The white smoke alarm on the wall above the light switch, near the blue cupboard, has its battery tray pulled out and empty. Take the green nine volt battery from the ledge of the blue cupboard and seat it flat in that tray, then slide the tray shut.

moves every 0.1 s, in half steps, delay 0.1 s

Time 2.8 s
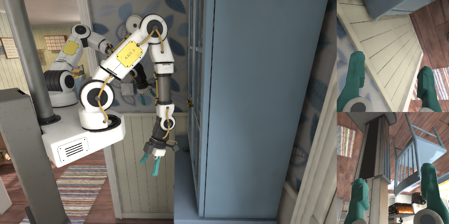C520 R477615397463591480561507421072e487490412 L472579507527592529438540432072e391487499

L534534497488468475500
L534536497488468475500
L532534498488468475500
L532532498487468473500
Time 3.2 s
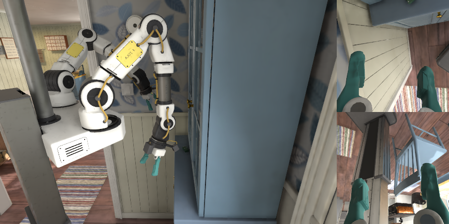C520 R477615397463591480561507421072e487490412 L479586507535589529461542418072e398492501

L532532498485470474500
L532532498484470472500
L533532500484470472500
L533530500486470471500
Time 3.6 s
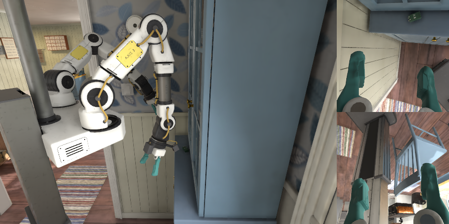C520 R477615397463591480561507421072e487490412 L486592506544585528486538408072e403497503

L531530500486472471500
L531530500485472469500
L531528500485472469500
L531528500485474469500
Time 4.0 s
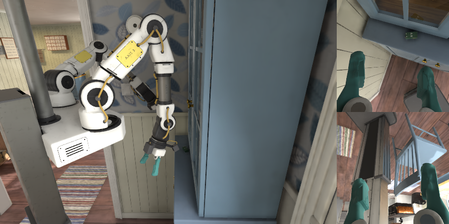C520 R477615397463591480561507421072e487490412 L492598506554579530510529405072e406506508

L531526500485474469500
L530526503485474469500
L530526503484474468500
L529524504485476469500
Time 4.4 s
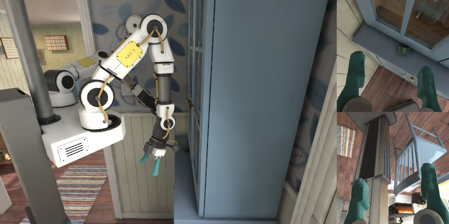C520 R477615397463591480561507421072e487490411 L500605507565569532533513407072e407523514

L523520502487478473500
L516514501490484480500
L509508500494490487500
hold
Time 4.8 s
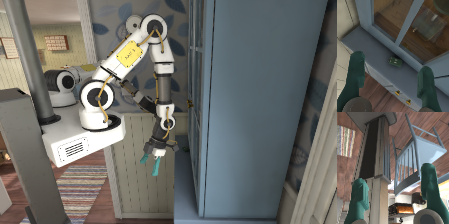C520 R477615397463591480561507421072e487490411 L503608507569563535544501410072e407532515

L498500501
L498500501501500497500
hold
L497498499
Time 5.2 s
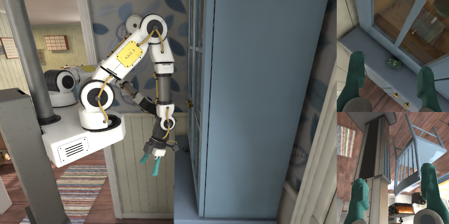C520 R477615397463591480561507421072e487490412 L504608507570562536545500411072e406534515

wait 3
R497498499 L497496499
R496498497
L497496499
hold
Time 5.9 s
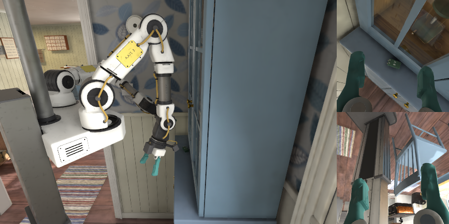C520 R477615397463591480561507421072e487490411 L504608507570561536545500411072e406534516

hold
hold
R497502499 L497502499
R497514499e498514501 L496512500e500514500
R498530501e496532502 L497530499e500532500
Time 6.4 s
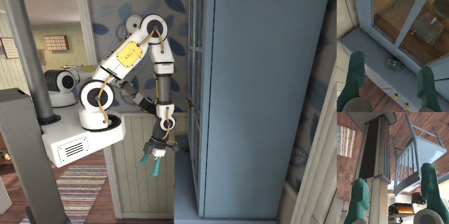C520 R477615397463591480561507421072e487490411 L504608507570561536545500411072e406534516

R498544501e496546502 L497546499e500548500
R497554499e506556504 L497556499e502556499
R497556499e509558505 L497556499e502554499
R497550499e505550502 L497548499e500548500
